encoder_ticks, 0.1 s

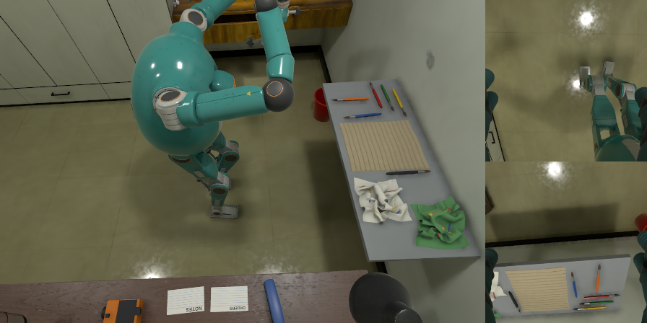R joints 107 32 -52 105 -80 110 -172, 348 18 1153, 15 0 -99, 0 100 0, 126, tips 0 -75 146, 12 74 147, -12 74 147. L joints 69 77 -35 113 -80 109 -37, 392 303 1077, 0 -1 -100, 0 -100 1, 126, tips 0 75 145, 12 -74 147, -12 -74 147. Torso joints 483. Base. Camera 268 -830 1840, -4 53 -85, 100 1 -5
3261,2416,1454,3243,1133,3297,88,126,0,-75,146,12,74,147,-12,74,147,2837,2925,1649,3328,1138,3290,1627,126,0,75,145,12,-74,147,-12,-74,147,483,0,0,2048

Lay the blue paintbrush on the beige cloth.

3259,2418,1455,3241,1132,3297,84,126,0,-75,146,12,74,147,-12,74,147,2840,2921,1647,3325,1137,3292,1627,126,0,75,145,12,-74,147,-12,-74,147,483,36,-9,2050
